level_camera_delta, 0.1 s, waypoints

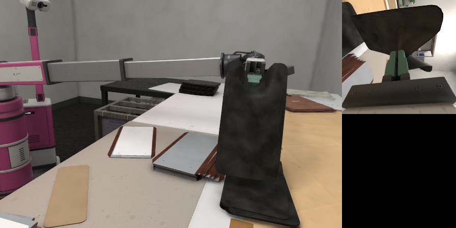R 236 121 697, -25 21 -95, -5 -98 -20, 3. Camera 377, 1 29 96, 100 -4 0

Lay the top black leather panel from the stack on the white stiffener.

R437494532500502499497
